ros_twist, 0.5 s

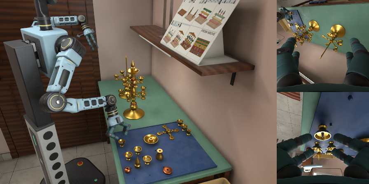R 162 -449 57, -7 -50 -87, 99 -14 0, 38, tips 19 -27 112, 19 27 112, -19 27 111, -19 -27 111. L 460 200 420, -2 -59 -81, 56 66 -50, 112, tips 19 66 131, 19 -66 131, -19 -66 131, -19 66 131. Base. Camera -369 -1130 782, 63 63 -45, 71 -71 -1

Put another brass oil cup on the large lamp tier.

right_twist: {linear: {x: -0.007, y: -0.055, z: -0.064}, angular: {x: 0.00, y: 0.00, z: 0.00}}
right_gripper: {position: 0.038}
right_thumb: {thumb_x: 0.000, thumb_y: -0.002, thumb_z: -0.001}
right_index: {index_x: 0.000, index_y: 0.002, index_z: 0.000}
right_middle: {middle_x: 0.000, middle_y: 0.002, middle_z: 0.000}
right_ring: {ring_x: 0.000, ring_y: -0.002, ring_z: 0.000}
left_twist: {linear: {x: 0.000, y: 0.000, z: 0.000}, angular: {x: 0.00, y: 0.00, z: 0.00}}
left_gripper: {position: 0.112}
left_thumb: {thumb_x: 0.000, thumb_y: 0.000, thumb_z: 0.000}
left_index: {index_x: 0.000, index_y: 0.000, index_z: 0.000}
left_middle: {middle_x: 0.000, middle_y: 0.000, middle_z: 0.000}
left_ring: {ring_x: 0.000, ring_y: 0.000, ring_z: 0.000}
cmd_vel: {linear: {x: 0.000, y: 0.000}, angular: {z: 0.000}}
